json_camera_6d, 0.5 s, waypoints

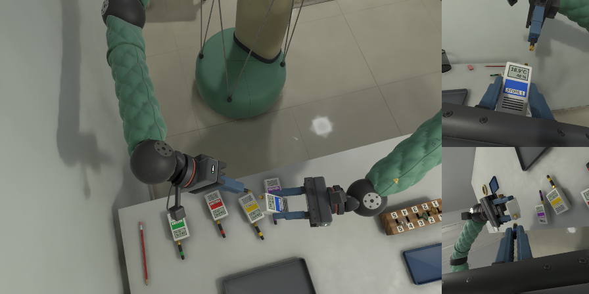R 36 93 696, 80 31 52, -60 29 74, 7. L 137 142 749, -98 11 17, -2 -88 47, 44. Camera 923, 0 -32 -95
{"right": {"position": [0.036, 0.093, 0.696], "rotation": [-0.076, 0.906, -0.417, -0.600, 0.292, 0.744], "gripper": 0.007}, "left": {"position": [0.137, 0.142, 0.749], "rotation": [-0.200, -0.458, -0.866, -0.021, -0.882, 0.471], "gripper": 0.044}}

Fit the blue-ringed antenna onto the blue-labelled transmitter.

{"right": {"position": [0.043, 0.095, 0.701], "rotation": [-0.076, 0.906, -0.417, -0.600, 0.292, 0.745], "gripper": 0.000}, "left": {"position": [0.136, 0.142, 0.748], "rotation": [-0.209, -0.480, -0.852, 0.024, -0.873, 0.487], "gripper": 0.034}}
